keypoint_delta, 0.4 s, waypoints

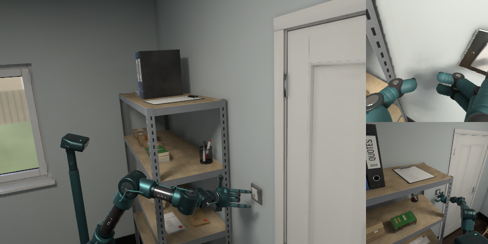R 216 671 1300, 69 33 64, 71 -13 -70, 30, tips 0 -25 128, 35 101 130, 12 23 131, -12 23 131, -35 103 129. Camera 1884, -1 20 98, 100 7 0

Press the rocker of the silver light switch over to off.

R508500503503499497496500503t500499500i500501499m500499500r500500500l500499500
